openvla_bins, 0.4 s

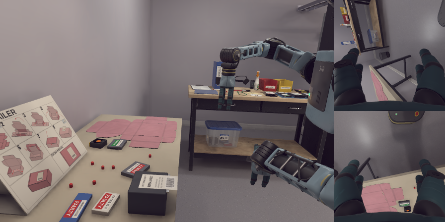R 270 -31 1041, -3 97 26, -33 23 -92, 112, tips 19 -66 131, 19 66 131, -19 66 131, -19 -66 131. L 336 194 813, 28 32 91, -21 94 -27, 112, tips 19 66 131, 19 -66 131, -19 -66 131, -19 66 131. Base. Camera 464, 3 -97 -25

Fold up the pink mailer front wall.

128 128 128 128 128 128 255 128 128 128 128 128 128 128 128 128 128 128 128 128 128 128 128 128 128 255 128 128 128 128 128 128 128 128 128 128 128 128 160 67 139
